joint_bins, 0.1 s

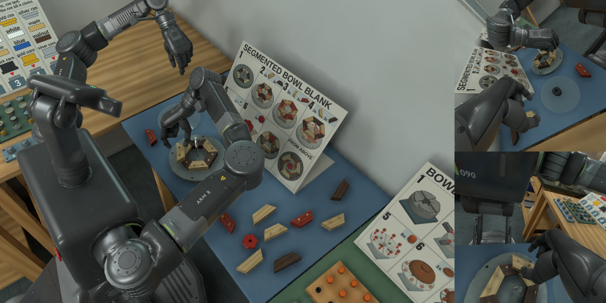R joints 102 -6 -88 71 134 -94 -64, 333 116 88, -14 -25 -96, -86 51 0, 21, tips 15 21 124, 15 72 126, 6 43 74, -10 40 66, -22 39 60. L joints 106 61 -78 76 125 -97 -66, 486 344 164, 0 0 -100, 1 100 0, 22, tips 15 -21 124, 15 -72 125, 6 -44 74, -10 -40 66, -21 -39 60. Torso joints 206. Base. Camera 59 -530 931, 36 50 -79, 80 -59 -1

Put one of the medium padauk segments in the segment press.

129 134 130 136 129 124 126 56 128 128 128 128 128 128 128 128 128 128 128 128 128 128 128 128 128 128 128 128 128 128 57 128 128 128 128 128 128 128 128 128 128 128 128 128 128 128 128 128 128 128
